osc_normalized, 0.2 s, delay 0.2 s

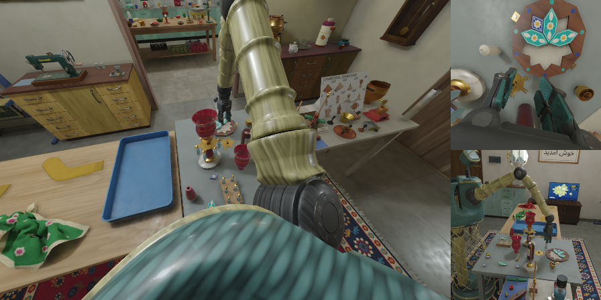R 673 -675 161, 1 -1 -100, -21 -98 0, 46. Base. Head -48 49. Camera 103 -59 817, 44 -48 -76, -74 -67 0

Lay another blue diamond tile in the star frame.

[-0.228, 0.157, 0.103, -0.002, 0.002, -0.143, 0.17, 0.000, 0.000, 0.000, 0.000, 0.000]
